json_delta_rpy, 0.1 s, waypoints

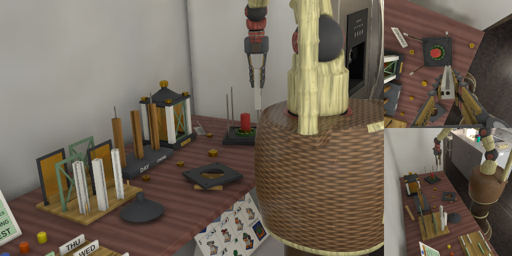R 475 -436 261, 0 1 -100, -90 -43 -1, 22. Base. Camera -476 1175 697, 60 -74 -31, -79 -61 -7

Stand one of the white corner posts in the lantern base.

{"arm": {"position": {"x": -0.2, "y": -0.1, "z": -63.8}, "rotation": {"roll": -0.2, "pitch": -0.2, "yaw": 0.0}, "grip": 0.08}, "base": {"forward": 0.0, "left": -0.2, "turn_left": 0.0}}
